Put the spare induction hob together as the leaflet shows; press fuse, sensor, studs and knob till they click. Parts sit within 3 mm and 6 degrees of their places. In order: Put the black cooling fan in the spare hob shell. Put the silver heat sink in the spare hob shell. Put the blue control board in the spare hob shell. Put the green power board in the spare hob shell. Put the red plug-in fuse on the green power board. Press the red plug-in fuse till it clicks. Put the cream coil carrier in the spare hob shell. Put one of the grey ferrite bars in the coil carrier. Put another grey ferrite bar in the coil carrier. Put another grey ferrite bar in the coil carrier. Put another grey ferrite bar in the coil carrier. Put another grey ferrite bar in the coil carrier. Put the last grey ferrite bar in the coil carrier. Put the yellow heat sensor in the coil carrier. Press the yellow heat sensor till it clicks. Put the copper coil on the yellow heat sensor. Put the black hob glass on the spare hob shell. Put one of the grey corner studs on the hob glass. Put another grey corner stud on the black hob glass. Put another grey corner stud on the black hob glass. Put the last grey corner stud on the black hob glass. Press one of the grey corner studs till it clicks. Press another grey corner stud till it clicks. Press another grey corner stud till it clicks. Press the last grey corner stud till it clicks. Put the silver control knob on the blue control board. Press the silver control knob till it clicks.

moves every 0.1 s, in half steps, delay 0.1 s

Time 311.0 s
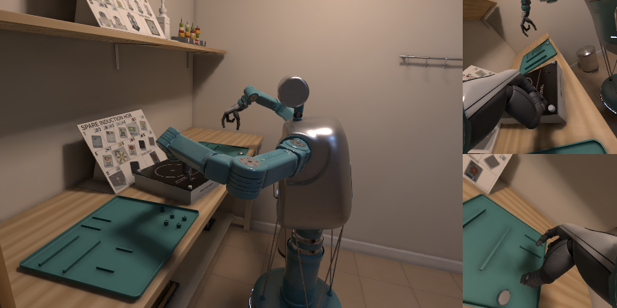C519 R505590636500600500411500546044t518501624i524584625m505534576e586566662 L467606484513598512499512401000t521456580i517454624m506456575e513571412

L429500541500472500500
L409500551500464500500
L398498557500460500500e446484555
L395498560500458500500e447482560
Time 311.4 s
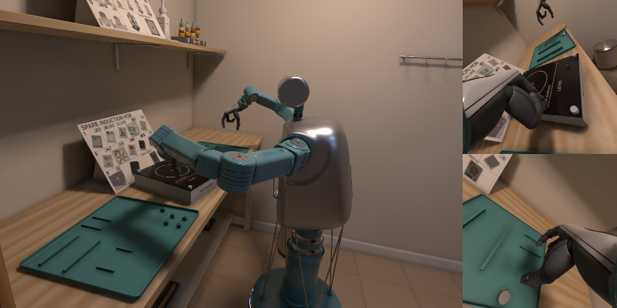C519 R505590636500600500411500546044t518501624i524584625m505534576e586566662 L453606492511598514518512402000t521456580i517454624m506456575e505570419

L395498560499456503500e452482563
L397500559499456503500e454484569
L396498557501458502500e457482576
L400500556501460502500
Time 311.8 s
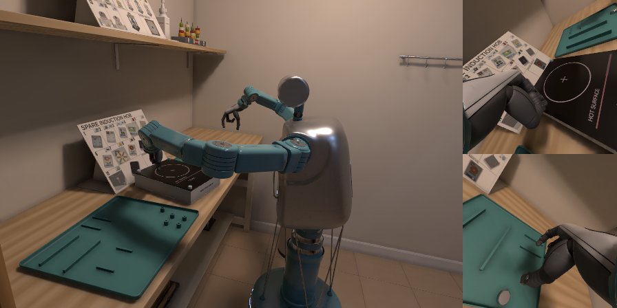C519 R505590636500600500411500546044t518501624i524584625m505534576e586565662 L427606506506598517550511414000t521456580i517454624m506456575e491565438

L420500546499468503500
L443502532499476503500
L464504519501484502500
L480504510501490502500
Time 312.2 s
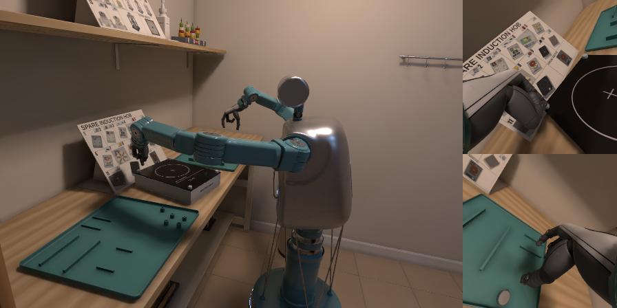C519 R505590637500600500411500546044t518501624i524584625m505534576e586566662 L413605515502599517566511426000t521456580i517454624m506456575e487564449

L490502503
L496500501
hold
hold
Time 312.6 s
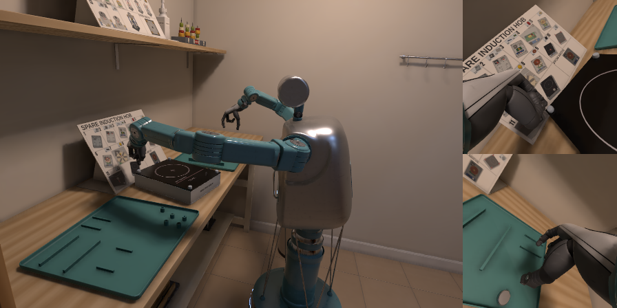C519 R505590636500600500411500546044t518501624i524584625m505534576e586566662 L410606516501598517569512429000t521456580i517454624m506456575e486564452

hold
L499510498
L497520499
L497524499
L500520500
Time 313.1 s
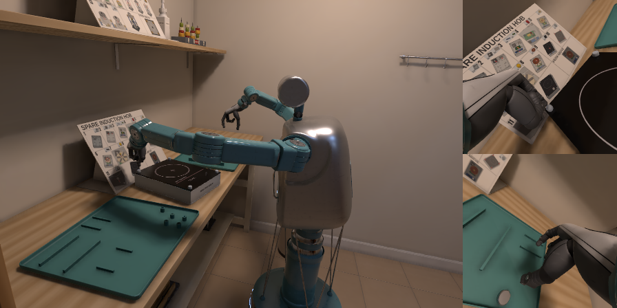C519 R505590636500600500411500546044t518501624i524584625m505534576e586566662 L410609516501598517569512429000t521456580i517454624m506456575e485566451

L500520500
L500520500
L500524500
L501532497
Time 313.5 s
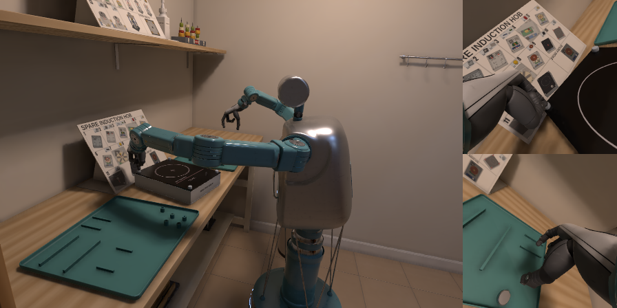C519 R505590637500600500411500546044t518501624i524584625m505534576e586565662 L410611516500598518569513429000t521456580i518455624m506456575e485568451

L501538497
L501540497
hold
hold
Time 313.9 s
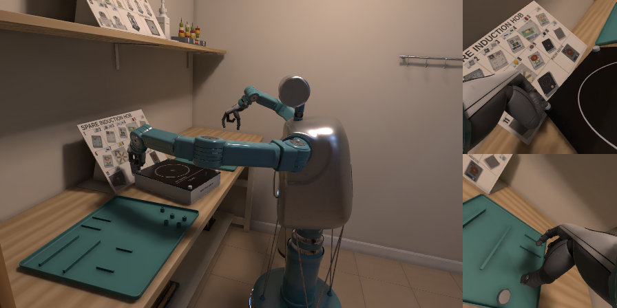C519 R506590637500600500411500546044t518501624i524584625m505534576e586566662 L409612516499598519569515429000t521456580i518456623m506456575e485568451

L501528497
L503514497
L501500497i499496501e503488501
L502484499i499496501
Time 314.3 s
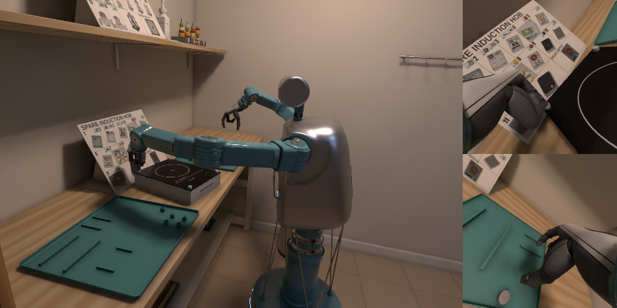C519 R505590637500600500411500546044t518501624i524584625m505534576e586566662 L410612516500598518569512429000t521456580i518454624m506456575e485567451

L500472500i499495502
L500468500i500497501
L500480500i500498501
hold
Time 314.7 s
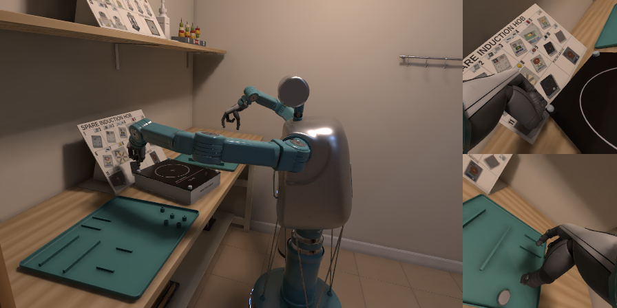C519 R505590637500600500411500546044t518501624i524584625m505534576e586565662 L410606516501598517569512429000t521456580i518453624m506456575e486565452

L500498500
hold
hold
hold
L510500520
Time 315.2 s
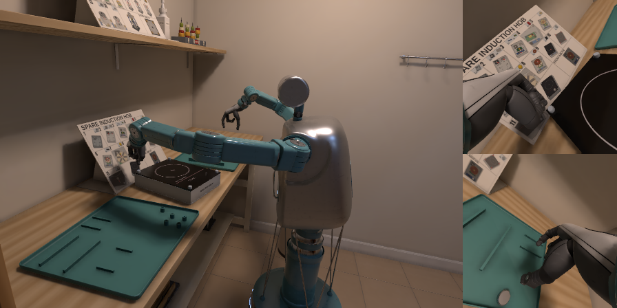C519 R505590636500600500411500546044t518501624i524584625m505534576e586565662 L410606516501598517569512429000t521456580i517452625m506456575e486564452

L524500543
L538498570
L549498590e499472523
L554500600
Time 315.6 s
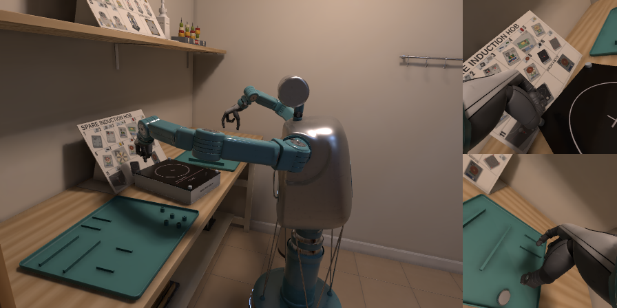C519 R505590636500600500411500546044t518501624i524584625m505534576e586566662 L417606530501598517569512429000t521456580i517452625m506456575e486561454

L555498602
L554500599
L549500592e500472552
L538500570
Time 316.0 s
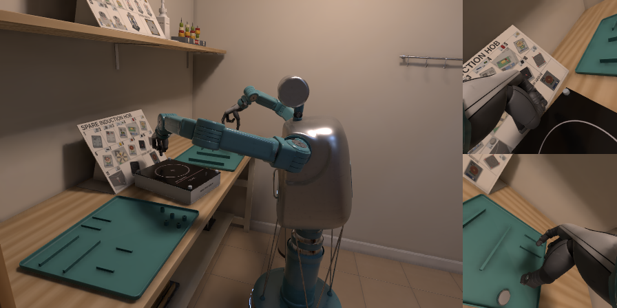C519 R505590636500600500411500546044t518501624i524584625m505534576e586566662 L429606551501599517569512429000t521456580i517452625m506456575e485555465

L527500546
L515502527
L507502515
L505502509
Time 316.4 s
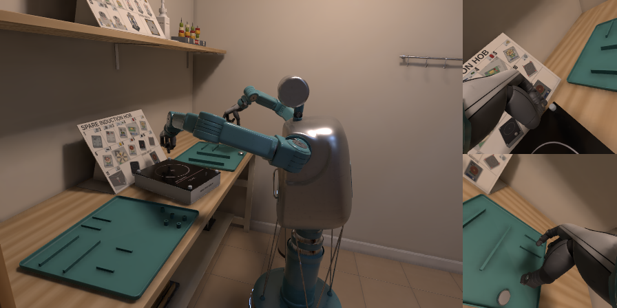C519 R505590636500600500411500546044t518501624i524584625m505534576e586566662 L433606558501599517569512429000t521456580i517452625m506456575e485554469

hold
L500502500
hold
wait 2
L500510500
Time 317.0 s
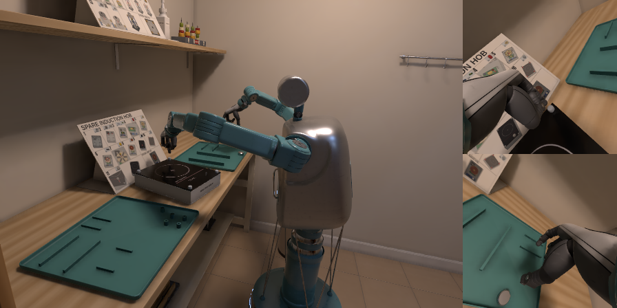C519 R505590637500600500411500546044t518501624i524584625m505534576e586566662 L433606558501598517569512429000t521456580i517452625m506456575e485554470

L500520500
L501522497
L501520497
L500520500
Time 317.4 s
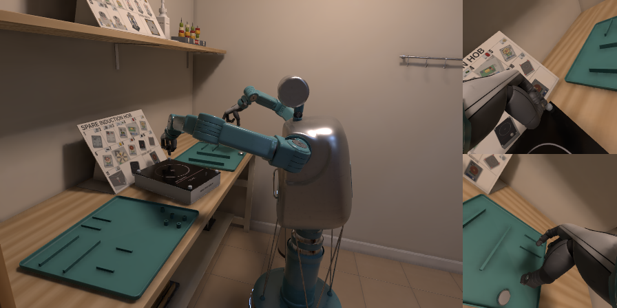C519 R505590637500600500411500546044t518501624i524584625m505534576e586566662 L433610558501598517569512429000t521456580i517452625m506456575e484555469

L500522500
L500524500
L502534499
L502538499
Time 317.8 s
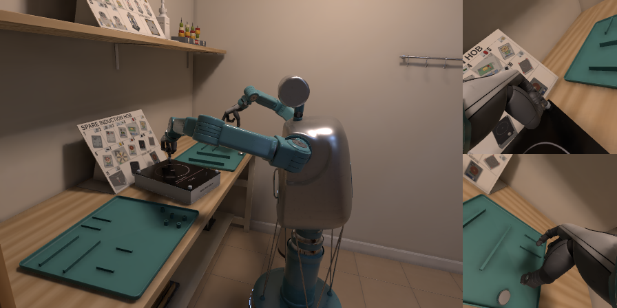C519 R505590636500600500411500546044t518501624i524584625m505534576e586565662 L433611558500598518569514429000t521456580i518453624m506456575e484556469

L501542497i499498501
Li499497501
hold
L503528497
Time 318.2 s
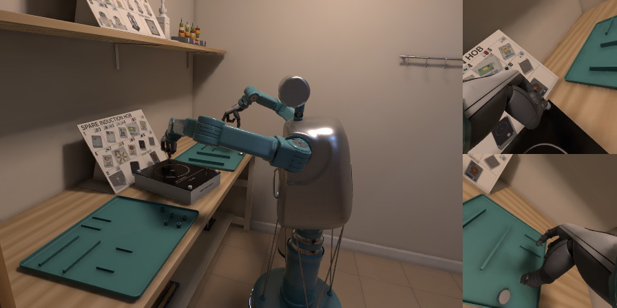C519 R505590636500600500411500546044t518501624i524584625m505534576e586566662 L433612559499598520569515429000t521456580i518455624m506456575e484557469

L503516497i499495501
L501500497e502490506
L501486497i499496501
L500472500i499495502
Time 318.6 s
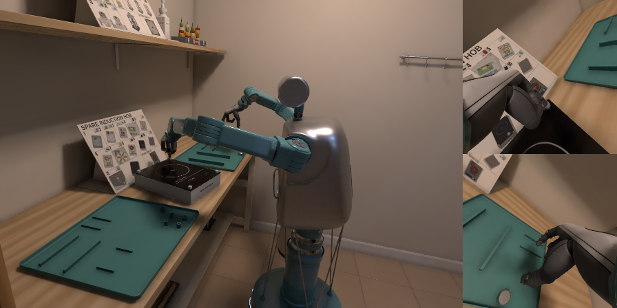C519 R505590637500600500411500546044t518501624i524584625m505534576e586566662 L433611558501598517569512429000t521456580i517453624m506456575e485555470

L500468500i499497501
L500480500i500499500
L500492500i500502499
hold
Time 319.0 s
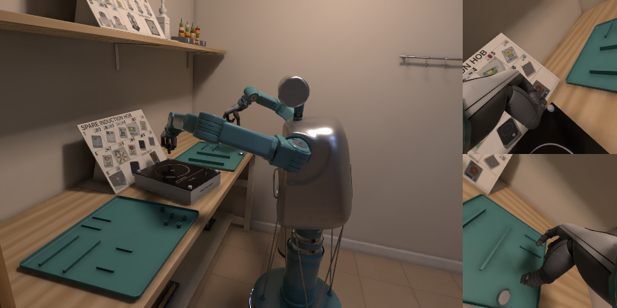C519 R505590637500600500411500546044t518501624i524584625m505534576e586565662 L433606558501598517569512429000t521456580i517451625m506456575e485554469

Li500501500
hold
hold
Ri500501501m500501501
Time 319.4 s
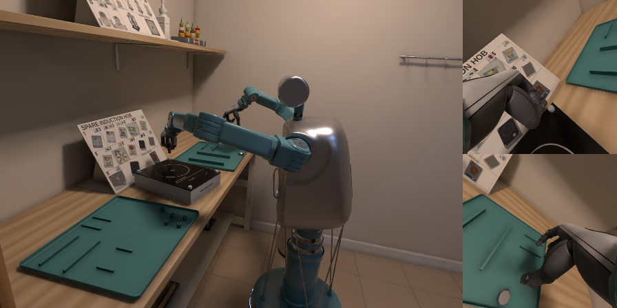C519 R505590636500600500411500546044t518501624i524584625m505534576e586565662 L433606558501598517569512429000t521456580i517452625m506456575e485554469

Rt499497500i500507501m500503512
Rt498492500i500514501m499520535
Rt498489499i499515499m500547546
Rt499490499i499514498m501566536
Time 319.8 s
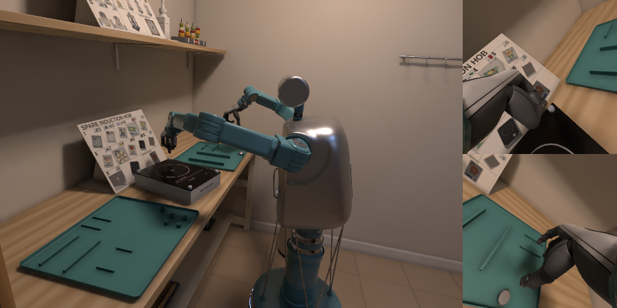C519 R505590636500600500411500546065t516493624i524597626m505551609e586565662 L433606558501598517569512429000t521456580i517453624m506456575e485554469

Ri499509498m501548516
Ri500505499m501532502
hold
hold
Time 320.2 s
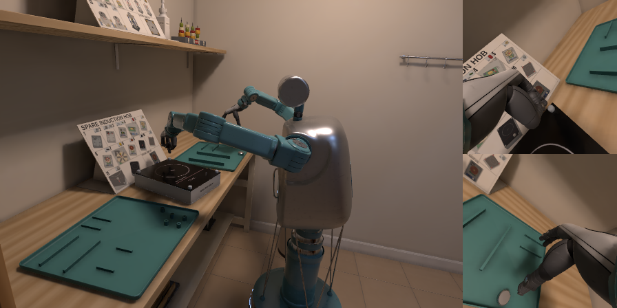C519 R505590637500600500411500546096t516487623i524606624m506604626e586565662 L433606558501598517569512429000t521456580i517453624m506456575e485554469

R506510500500486500500t499505501i500491501m500491499
R513520500500470500500t499511501i500485501m500488499
R519532500500454500500t500513501i500486501m500488500
R523540501500442500500t500514500i500488500m501489500
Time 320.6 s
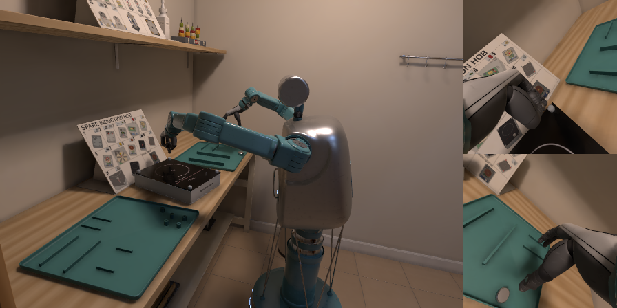C519 R507594636500600500404500527082t515497624i524592625m506595625e592568663 L433606558501598517569512429000t521456580i517453624m506456575e485554469

R525544501500436500500t500513500i500488500m501487501
R527544500500434500500t500513500i500489500m500488500
R528544502500434500500t500502500i500500499m500497500
R526544502500434500500t500510500i500497500m500497499
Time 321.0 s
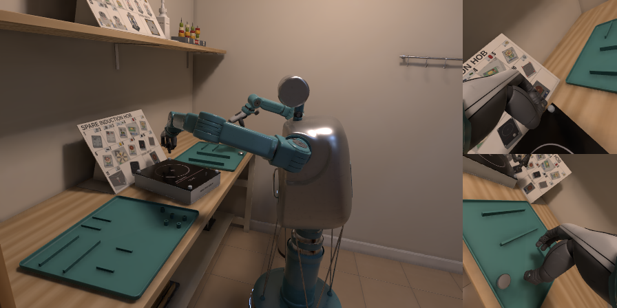C519 R512602636500600501401500485056t515510624i524581626m506582625e601572663 L433606558501598517569512429000t521456580i517453624m506456575e485554469

R525544501500434500500t500501500m500498500
R525546501500434500500t500504500i500495500m500495500
R527546500500434500500t500502500i500498500m500499500
R525546501500436500500t501516498i499493499m500493499
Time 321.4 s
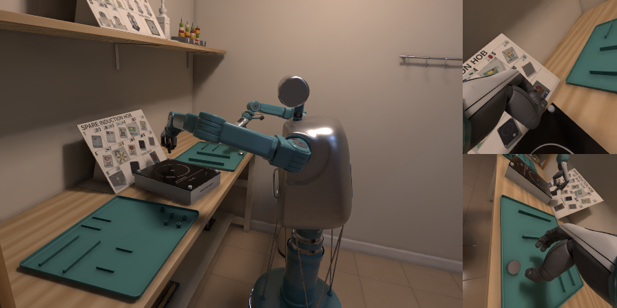C519 R519613636500600500423500436050t515514624i524578625m506579625e606574663 L433606558501598517569512429000t521456580i517453624m506456575e485554469

R521540500500446500500t500501500i500499500m500498500
R515536500502460499500t500506500i500496500m500496500
R511526501502476499500t499494501i501502501m500501501
R504518501500488500500
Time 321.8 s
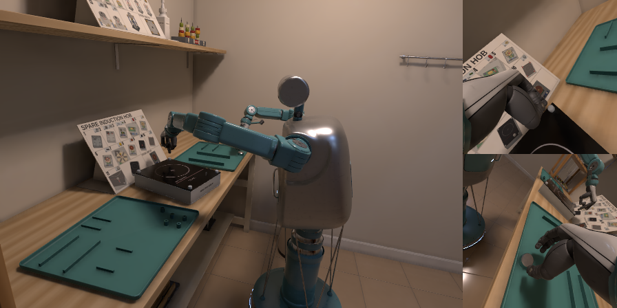C519 R522620636500600500445500416040t515520624i524575625m507576625e603575663 L433606558501598517569512429000t521456580i517453624m506456575e485554469

R502512499t500496500i500502500
R500506500m500501500
R500502500502500499500
hold
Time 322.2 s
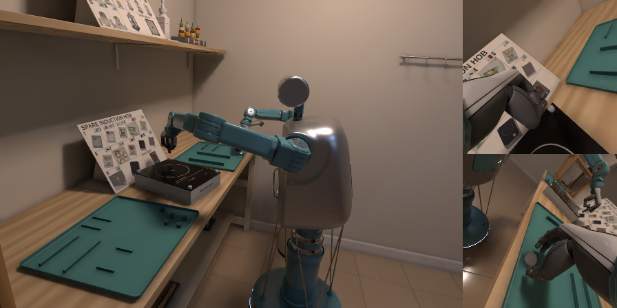C519 R523622637500600500448500415046t515516624i524577625m507577625e603576663 L433606558501598517569512429000t521456580i517453624m506456575e485554469

hold
R499504498
R499508496
R499510498
